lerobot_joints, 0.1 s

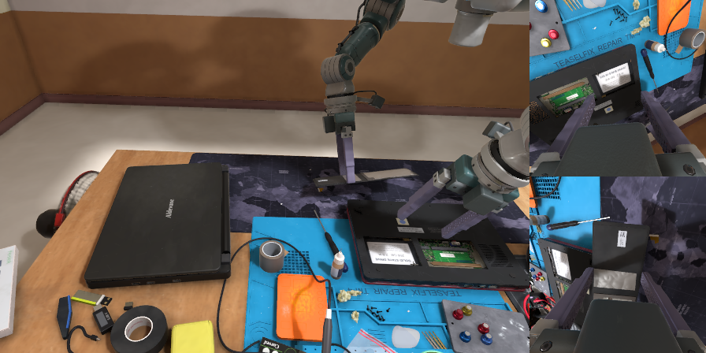R joints -37 20 -7 111 37 -58 44, 138 -140 73, 16 41 -90, -62 -67 -42, 72. L joints 25 46 -70 112 52 -58 95, 218 80 133, 0 -40 -92, 59 -74 32, 70. Torso joints 699. Camera 702 230 524, -53 -62 -58, -77 64 2
{"right_j1.pos": -36.8, "right_j2.pos": 20.0, "right_j3.pos": -7.0, "right_j4.pos": 110.8, "right_j5.pos": 37.4, "right_j6.pos": -58.3, "right_j7.pos": 43.7, "right_grip.pos": 90, "left_j1.pos": 25.2, "left_j2.pos": 45.9, "left_j3.pos": -70.1, "left_j4.pos": 111.8, "left_j5.pos": 51.6, "left_j6.pos": -57.9, "left_j7.pos": 94.7, "left_grip.pos": 88, "t1.pos": 698.8}

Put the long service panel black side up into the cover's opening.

{"right_j1.pos": -34.6, "right_j2.pos": 22.4, "right_j3.pos": -6.9, "right_j4.pos": 107.3, "right_j5.pos": 53.2, "right_j6.pos": -53.5, "right_j7.pos": 34.9, "right_grip.pos": 78, "left_j1.pos": 25.3, "left_j2.pos": 50.1, "left_j3.pos": -68.8, "left_j4.pos": 108.5, "left_j5.pos": 66.8, "left_j6.pos": -47.7, "left_j7.pos": 77.2, "left_grip.pos": 100, "t1.pos": 698.8}
